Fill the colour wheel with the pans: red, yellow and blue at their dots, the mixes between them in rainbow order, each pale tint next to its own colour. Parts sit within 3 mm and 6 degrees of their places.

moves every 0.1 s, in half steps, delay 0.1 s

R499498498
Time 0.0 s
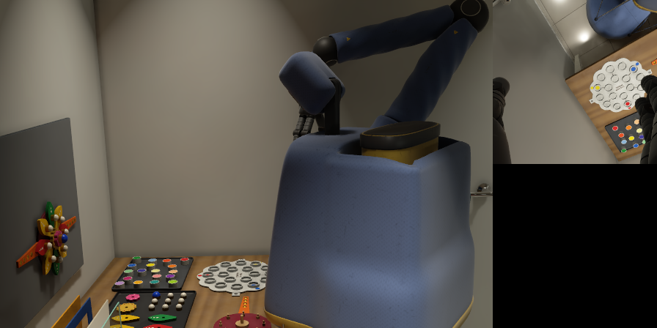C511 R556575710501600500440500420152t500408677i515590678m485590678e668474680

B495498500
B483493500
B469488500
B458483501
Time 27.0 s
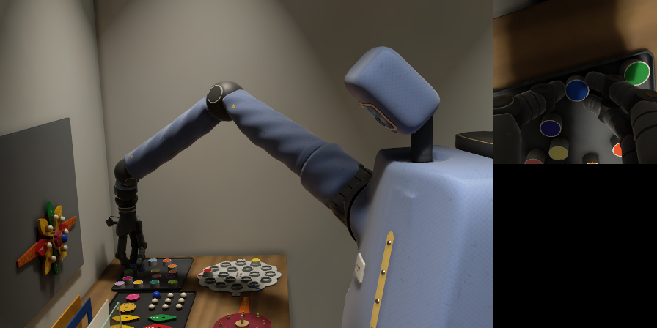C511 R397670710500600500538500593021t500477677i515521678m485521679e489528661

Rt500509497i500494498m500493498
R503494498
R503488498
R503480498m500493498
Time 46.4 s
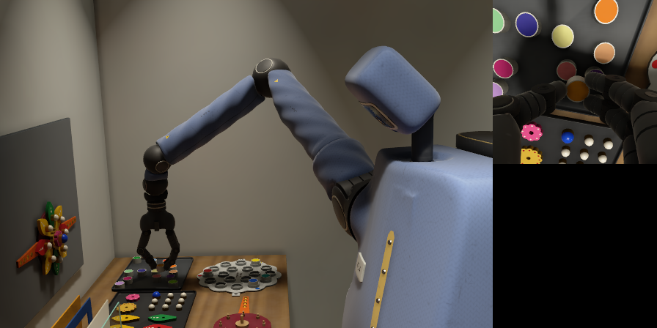C511 R430660682499600500600501508020t500479676i515521678m485522678e523513672

R614496562500518500500e575484516
R614498562499518498500e577492519
R615496559501518497500
R614498557502518499500
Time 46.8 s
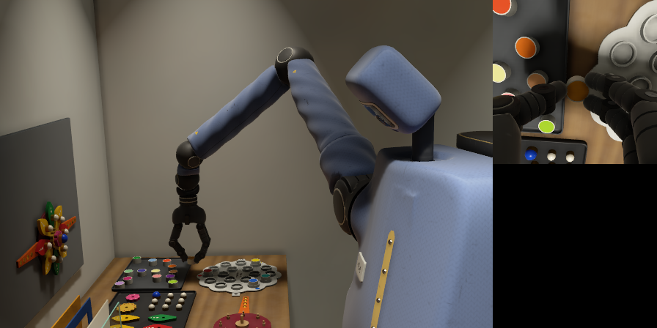C511 R454660695499600499600501495020t500479676i515521678m485522678e540505673

R611498557502518499500
R611504557501518497500
R606510555501518497500
R592512547500516500500e552512513
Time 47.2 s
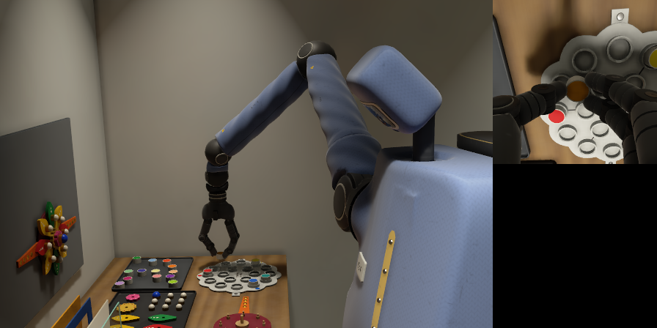C511 R480662709500600500598500480020t500479676i515521678m485522678e559502674

R574510537500516500500e544518515
R549508524502512499500
R526506512502508499500
R509502504502504499500
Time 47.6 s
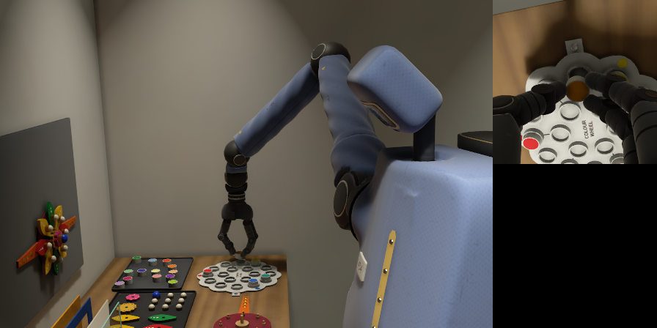C511 R490664714499600500596501472020t500479676i515521678m485522678e566503675

hold
hold
hold
R502502499
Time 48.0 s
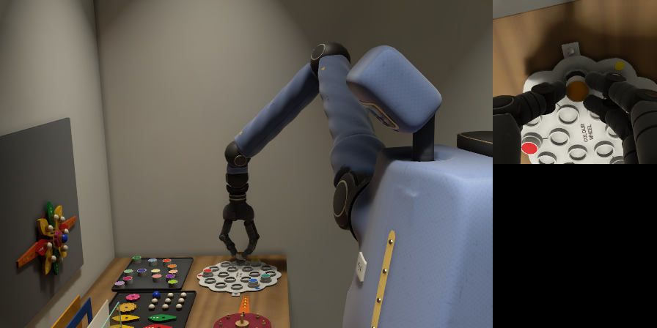C511 R491664715500600500596500470020t500479676i515521678m485522678e567503675

R502508499
R502514499
R500516500
R502514499
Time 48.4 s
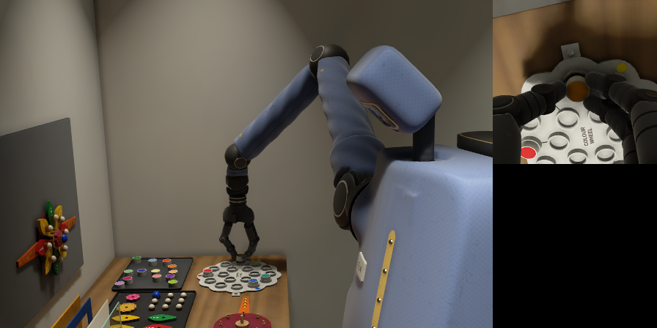C511 R491667715500600500596500471020t500479676i515521678m485522678e566504676

R502510499
R503504498
hold
hold
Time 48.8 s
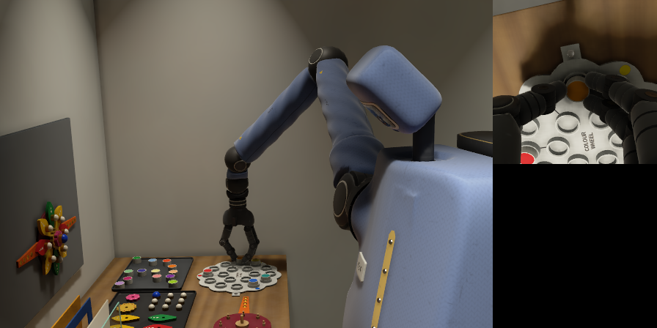C511 R491669715500600500596500471020t500479676i515521678m485522678e565506677

hold
R502494499t500505498i500495498m500495498
R502492499t500502500i500498500m500498500
R502488499t500499500i500501500m500501500
R501482497t500498500i500502500m500502500
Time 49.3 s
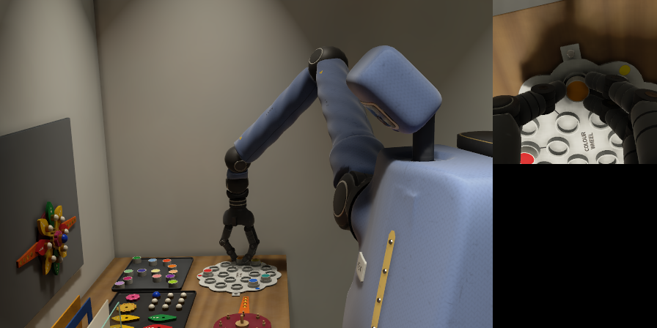C511 R491669715500600500596500471021t500478677i515521678m485522678e565505677

R496474498500502500500t500497500i500504500m500504500
R486468499500504500500t500497500i500504500m500504500
R461470500500508500500t500497500
R434476503500512500500t500497500m500501500
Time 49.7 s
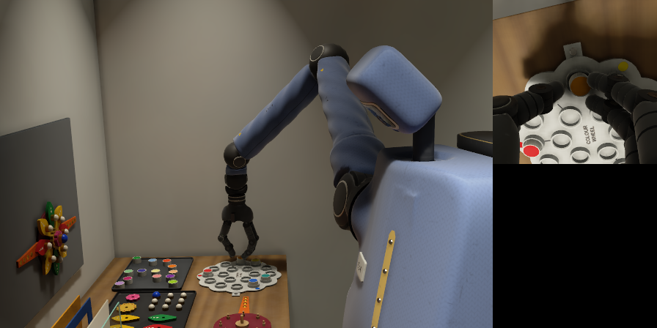C511 R489665715500600500595500469027t500475677i515525678m485525678e566504676

R407486505500514500500
R391494505500516500500
R385498504500516500500
R388498504501516502500
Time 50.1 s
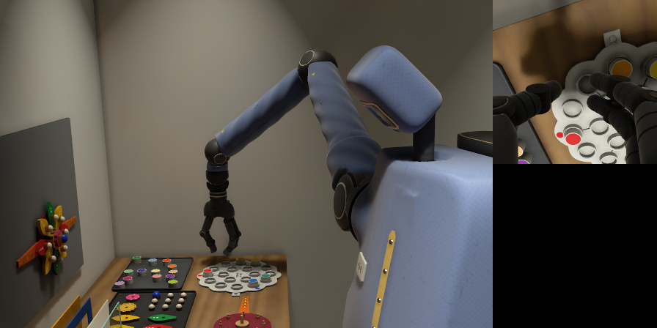C511 R471662716500600500592500460031t500472677i515526678m485527678e555509679

R395496505501514502500
R402498503501512502500e431568521
R408500502501512502500e434570519
R412504504501512502500e439584523
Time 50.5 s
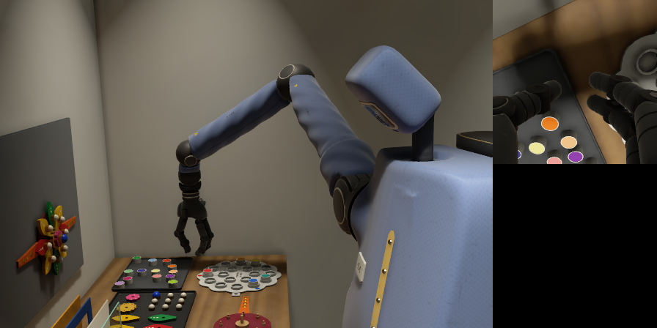C511 R448662718500600500587500451031t500472677i515526678m485527678e540520682

R418504503501512502500e442586521
R431506502501514502500e442566509
R447504502501512502500e444538496
R468500498501508502500e459522494
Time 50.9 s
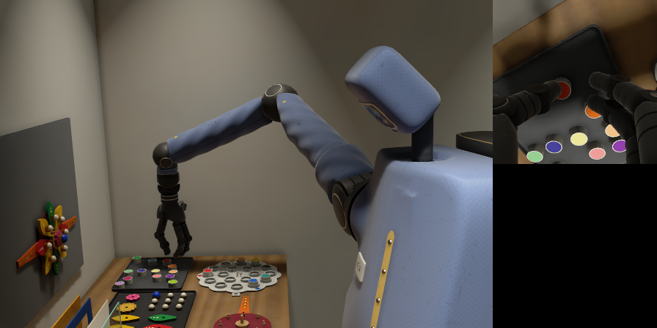C511 R429664719500600500581500442031t500472677i515526678m485527678e526535684

R486498497
R497498499501502502500
hold
hold
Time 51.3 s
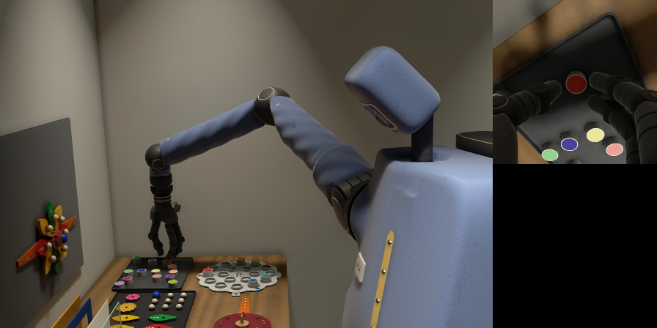C511 R426664719500600500580500440032t500472677i515526678m485527678e524536684

hold
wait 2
R505494497
hold
hold
